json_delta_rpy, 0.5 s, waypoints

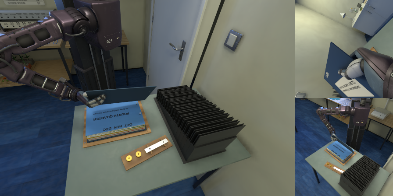R 304 -263 241, 59 77 25, 80 -53 -27, 0, tips 13 33 104, 17 45 106, 3 43 104, -10 40 102, -23 41 92. Base. Camera 703 -518 660, -39 61 -70, 81 59 6

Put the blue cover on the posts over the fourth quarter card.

{"arm": {"position": {"x": -10.8, "y": -36.4, "z": -45.0}, "rotation": {"roll": 21.1, "pitch": 28.3, "yaw": 1.4}, "thumb": {"thumb_x": 1.7, "thumb_y": 12.9, "thumb_z": -4.3}, "index": {"index_x": 0.1, "index_y": -8.9, "index_z": -3.5}, "middle": {"middle_x": 0.1, "middle_y": -0.4, "middle_z": -0.3}, "ring": {"ring_x": 0.3, "ring_y": -1.5, "ring_z": -0.7}, "little": {"little_x": 0.1, "little_y": 0.0, "little_z": 0.0}}, "base": {"forward": 0.0, "left": 0.1, "turn_left": 0.0}}
